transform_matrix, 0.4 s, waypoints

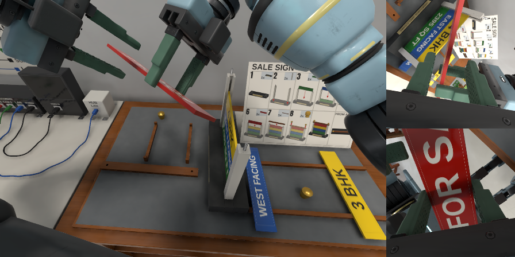R 421 126 400, -58 39 -71, 58 -41 -70, 54. L 424 197 437, 58 -41 -71, 58 -41 71, 41. Base. Head 15 46. Camera 189 21 559, 67 18 -72, 26 -97 0
right matrix: 0.570 0.582 -0.580 0.421 0.821 -0.412 0.395 0.126 -0.009 -0.701 -0.713 0.400; gripper: 0.054
left matrix: 0.579 0.575 0.578 0.424 0.815 -0.408 -0.411 0.197 -0.001 0.709 -0.705 0.437; gripper: 0.041
base: 0.000 0.000 0.000
head: 0.262 0.803

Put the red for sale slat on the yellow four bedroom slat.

right matrix: 0.571 0.581 -0.580 0.421 0.821 -0.412 0.396 0.126 -0.009 -0.702 -0.712 0.400; gripper: 0.044
left matrix: 0.576 0.567 0.589 0.450 0.818 -0.400 -0.415 0.184 0.001 0.721 -0.693 0.403
